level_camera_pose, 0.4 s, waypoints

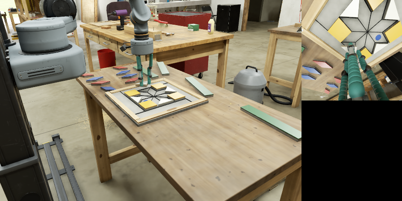R -48 390 1035, 0 100 0, 51 0 -86, 32. Base. Camera 451, -2 43 90, 100 4 0
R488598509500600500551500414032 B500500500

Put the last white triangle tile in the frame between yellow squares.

R488599509500600500551500414028
